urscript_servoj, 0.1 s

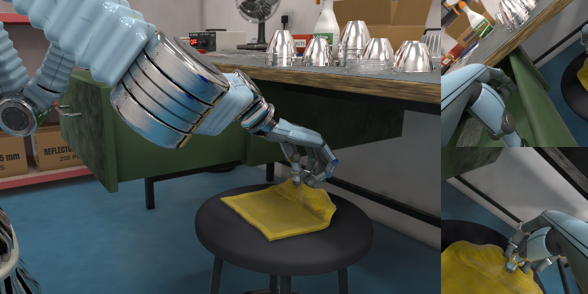R joints 44 47 -42 96 7 -60 68, 664 -203 542, 0 0 -100, 99 -16 0, 0, tips 17 79 125, 25 96 127, 6 97 127, -11 93 123, -28 95 106. L joints 32 12 -27 142 -14 -108 30, 495 60 705, 0 0 -100, -100 0 0, 108, tips 16 -23 126, 25 -155 127, 7 -155 127, -11 -156 122, -28 -156 103. Torso joints 170. Camera 104 -742 820, 54 80 -27, 83 -56 -1
servoj([0.7657, 0.8248, -0.7310, 1.6811, 0.1236, -1.0498, 1.1884]) # right
rq_move(254) # right
set_thumb([0.017, 0.079, 0.125]) # right
set_index([0.025, 0.096, 0.127]) # right
set_middle([0.006, 0.097, 0.127]) # right
set_ring([-0.011, 0.093, 0.123]) # right
set_little([-0.028, 0.095, 0.106]) # right
servoj([0.5527, 0.2013, -0.4634, 2.4809, -0.2409, -1.8890, 0.5244]) # left
rq_move(0) # left
set_thumb([0.016, -0.023, 0.126]) # left
set_index([0.025, -0.155, 0.127]) # left
set_middle([0.007, -0.155, 0.127]) # left
set_ring([-0.011, -0.156, 0.122]) # left
set_little([-0.028, -0.156, 0.103]) # left
set_torso([0.170])

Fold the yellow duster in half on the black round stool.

servoj([0.7208, 0.8546, -0.7155, 1.8115, 0.1121, -1.1303, 1.2056]) # right
rq_move(255) # right
set_thumb([0.017, 0.084, 0.123]) # right
set_index([0.024, 0.092, 0.125]) # right
set_middle([0.006, 0.095, 0.127]) # right
set_ring([-0.011, 0.092, 0.122]) # right
set_little([-0.028, 0.095, 0.107]) # right
